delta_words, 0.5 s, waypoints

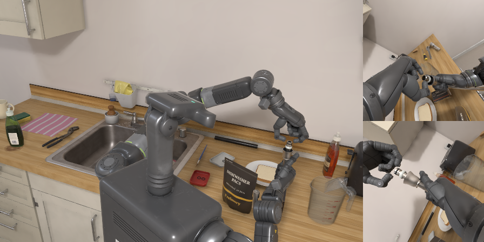R 351 622 970, -18 -26 95, 98 -6 17, 0, tips 64 97 78, 23 43 57, 5 42 52, -12 41 46, -28 38 49. L 368 530 922, 6 100 3, -95 5 32, 11, tips 18 -29 106, 17 -66 108, 6 -44 74, -10 -40 66, -21 -39 60. Base. Camera 865, 1 45 90, 100 -2 0

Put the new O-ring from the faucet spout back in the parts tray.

R right 0 tipaway 0t501499501i500502499m500503501r500502499l500501499 L down 6t500500500i500500500m500500500r500500500l500500500 B500500500
